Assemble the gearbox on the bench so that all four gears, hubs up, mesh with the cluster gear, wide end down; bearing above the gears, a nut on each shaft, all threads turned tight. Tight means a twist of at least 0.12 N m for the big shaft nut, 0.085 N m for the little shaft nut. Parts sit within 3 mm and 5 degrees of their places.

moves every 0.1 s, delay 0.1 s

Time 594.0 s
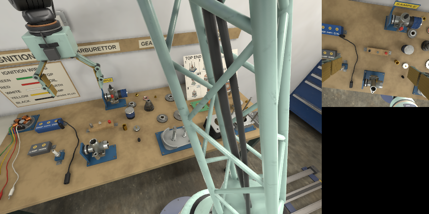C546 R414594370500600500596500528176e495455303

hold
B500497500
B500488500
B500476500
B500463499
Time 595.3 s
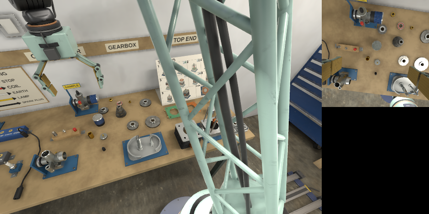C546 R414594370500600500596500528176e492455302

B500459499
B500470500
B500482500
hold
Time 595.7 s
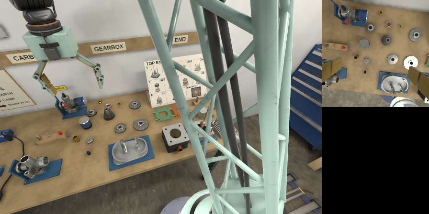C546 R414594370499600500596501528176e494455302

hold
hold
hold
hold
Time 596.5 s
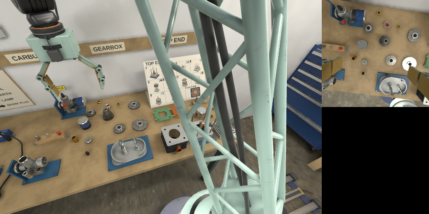C546 R415597372500600500596500528170e494456304

R509537532500500500460
R509541533500500500460
R508543530501500500460
R507545526502500500460
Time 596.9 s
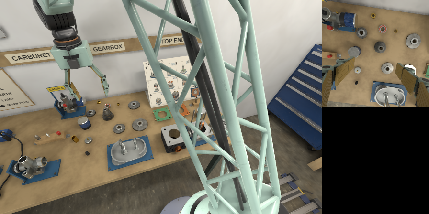C546 R418613385500600499596500528113e489462315

R506545520502500500460
R504543514501500501460
R502537508501500501471
R502530505
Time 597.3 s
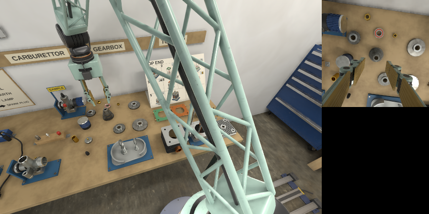C546 R420631392500600498596500528055e483470327

R501520501502500500500
R500512500
R500505499
hold
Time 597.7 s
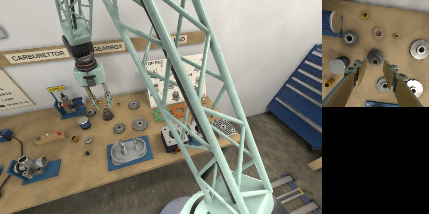C546 R421639393500600500596500528048e480474331

hold
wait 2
R499506500
R499513501
R499519501
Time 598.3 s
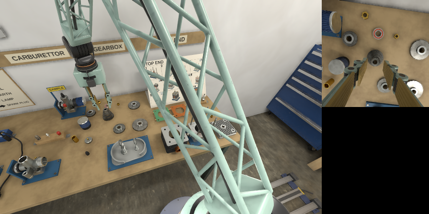C546 R421639393500600500596500528048e480474331

R500520500
R500516500
R500512500
hold
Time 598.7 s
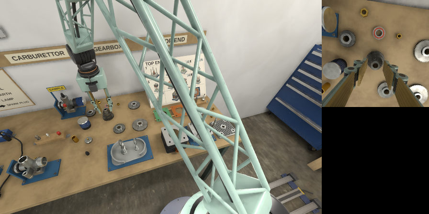C546 R420647393500600500596500528048e477478334

R500502500
hold
R500500500500500500460
R500500500500500500460
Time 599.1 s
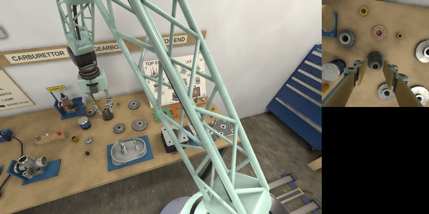C546 R420649393500600500596500528048e476478334

R500500500500500500460
R500500500500500500460
R500500500500500500465
hold
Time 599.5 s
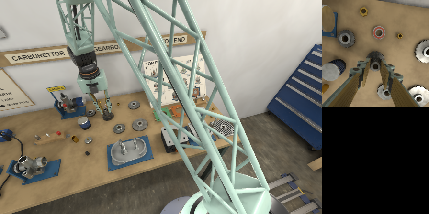C546 R420649393500600500596500528030e476478334

hold
hold
R500494500
R500487499500499500500
R501475498500493500500
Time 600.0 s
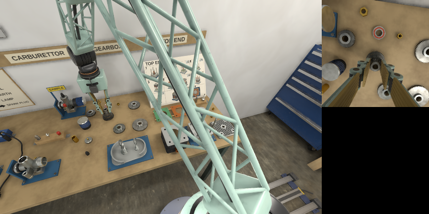C546 R421648393500600500596500528030e477478334

R503466497500488500500
R509461491500483500500
R516462484500481500500
R523469475500481500500
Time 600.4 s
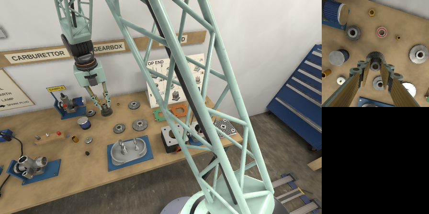C546 R423635390500600500589500546030e482472328

R528475469500481500500
R531479466499480499500
R533478465499480499500
R532478465498481498500
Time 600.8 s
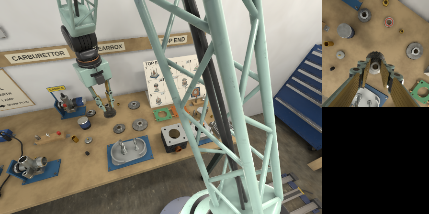C546 R434625378499600502572500569030e493460316

R532478465498481498500
R532479466498480498500
R533480465499480499500
R533483465499481499500
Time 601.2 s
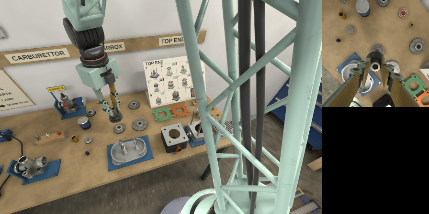C546 R448617363499600501550500587030e505451303

R531487467499482499500
R519493479498488498500
R507496492
hold
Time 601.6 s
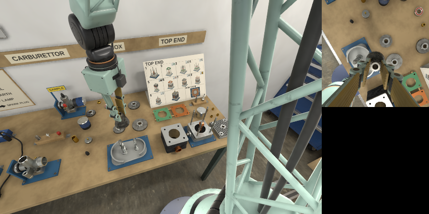C546 R458613352499600501530499595030e517445291

hold
hold
R500499500501500501500
hold
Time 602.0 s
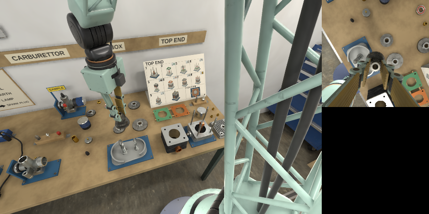C546 R458613352500600500530500595030e516446292

hold
hold
R501498500 B500501501
R502498501500501500500 B500501502
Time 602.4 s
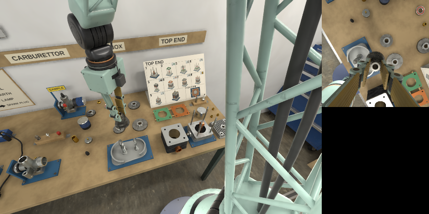C546 R458613352500600500530500595030e516446292

R503498503 B500500504
R504498504500501500500 B500500505
R505498505500501500500 B500500507
R506498505500502500500 B500500508
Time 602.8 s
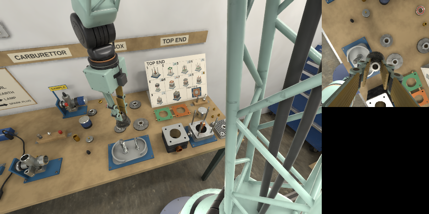C546 R459613353500600500532500595030e517446292

R508498506500502499500 B500500510
R509498507500502500500 B500500512
R510498509500503500500 B500500513
R511498509501503500500 B500500514
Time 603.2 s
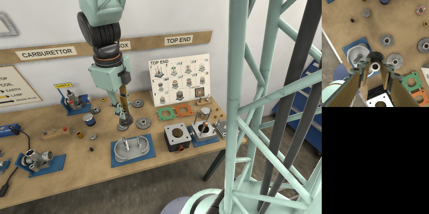C546 R463613356500600500534500594030e518446293

R511498510501503499500 B500500515
R513498510500503499500 B500500517
R514498511500504500500 B500500518
R515498511500504500500 B500500519
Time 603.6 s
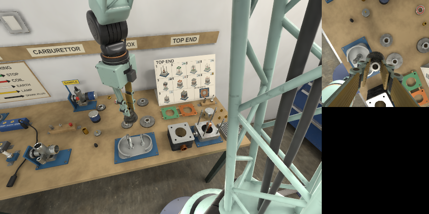C546 R467613360500600500539500592030e520445295

R516498512501504500500 B500500520
R517498512501504499500 B500500521
R518498512500505499500 B500500523
R519498512500505499500 B500500523
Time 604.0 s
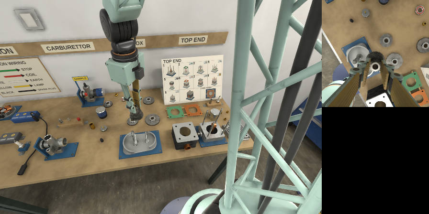C546 R474613365500600500544500590030e522445296

R520498513500505500500 B500500524
R520498512501505500500 B500500524
R521498512501505499500 B500500525
R521498512501505499500 B500500525
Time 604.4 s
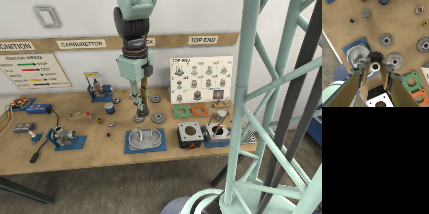C546 R482613370499600500551500586030e526445298

R522498512500505499500 B500500526
R523497511500505500500 B500500526
R523498511500505500500 B500500526
R523498511500505499500 B500500526
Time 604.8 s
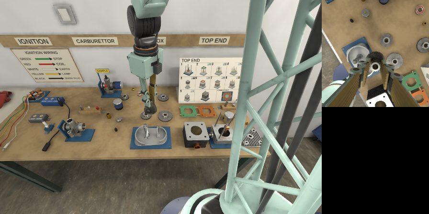C546 R492613375499600500557500582030e529445300

R523498511500505499500 B500500526
R523498510501505499500 B500500526
R523498509501505499500 B500500525
R523498508501505499500 B500500525
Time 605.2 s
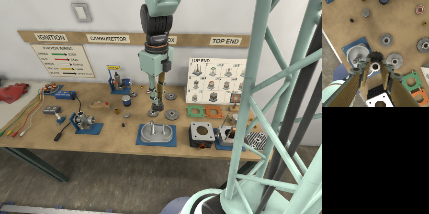C546 R501613379500600500563500578030e532445302

R522498508500505499500 B500500525
R522498508500505500500 B500500524
R522498508500505500500 B500500523
R522498506500505499500 B500500523
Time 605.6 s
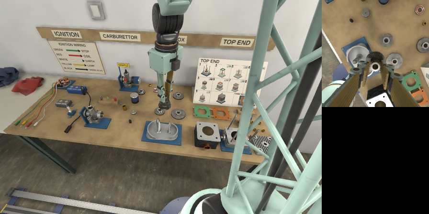C546 R511613383500600500568500573030e536445303

R521498505500504499500 B500500522
R519498505500504499500 B500500521
R519498505500504500500 B500500520
R518498504500504499500 B500500519
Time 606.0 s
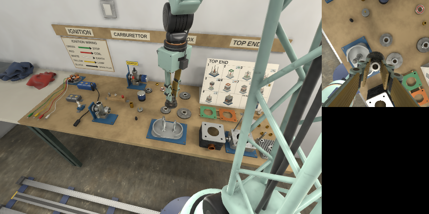C546 R519613385500600500573500569030e539445304

R517498504501504499500 B500500518
R515498504501503499500 B500500517
R515498503500503500500 B500500516
R513498502500503500500 B500500514
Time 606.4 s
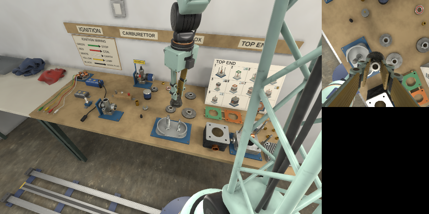C546 R526613387500600500576499565030e541445304

R512498502 B500500513
R511498502500502499500 B500500511
R510498501 B500500510
R507498501500502500500 B500500508
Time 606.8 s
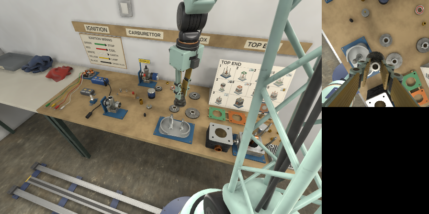C546 R531613387500600500578500562030e543445304

R506498501 B500500507
R505498501500501500500 B500500505
R504498500 B500500504
R502498500
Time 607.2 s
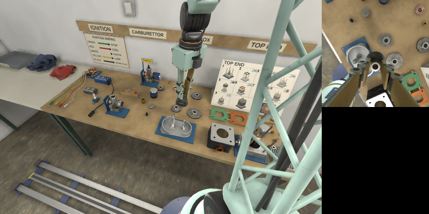C546 R533613388500600500579500561030e544445305

hold
hold
R501498494
R502498486
R503498473
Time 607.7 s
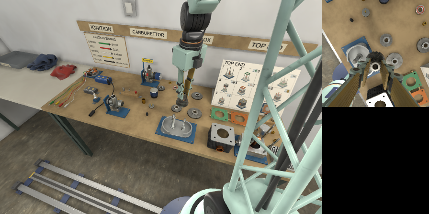C546 R534613387500600500579500561030e544445304

R504497464
R505497460
R504499464
R503506474
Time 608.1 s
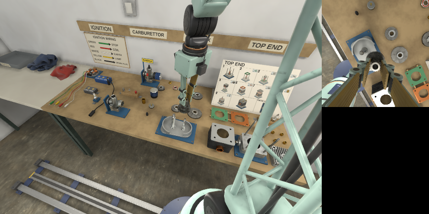C546 R535613374500600502579499561030e546442293

R502511484
R501512493
R500509497
hold
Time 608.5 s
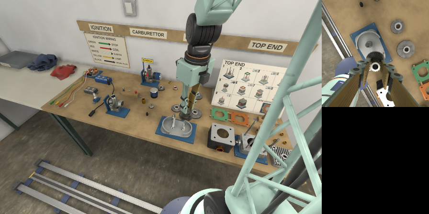C546 R536617366500600500579500561030e546442291

hold
hold
hold
R500503500
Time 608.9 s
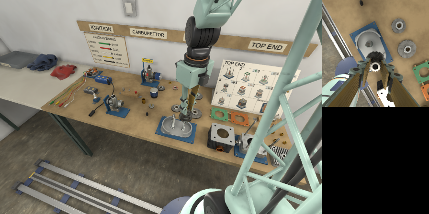C546 R536619366500600500579500561030e545442293

R501508500
R500512501
R500513500
R500517500
